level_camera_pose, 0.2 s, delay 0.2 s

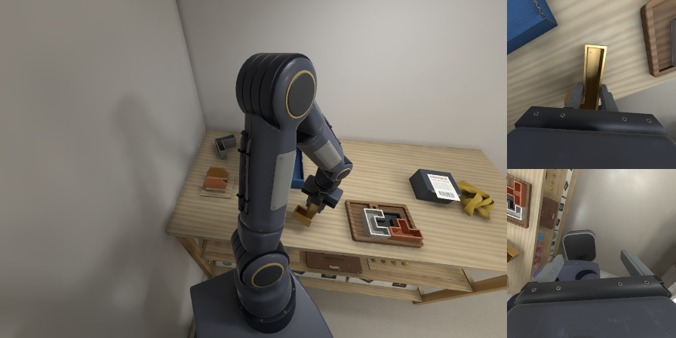R 470 306 -110, 0 100 0, 36 0 -93, 110. L 212 614 345, 0 100 0, 81 0 -58, 32. Base. Head 69 50. Camera 1569, 0 77 64, 100 0 0
R618577223500600500536500407110 L553653336500600500581500442032 B500500500 E500500

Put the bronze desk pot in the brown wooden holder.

R617577222 L563651336500600500536500407020
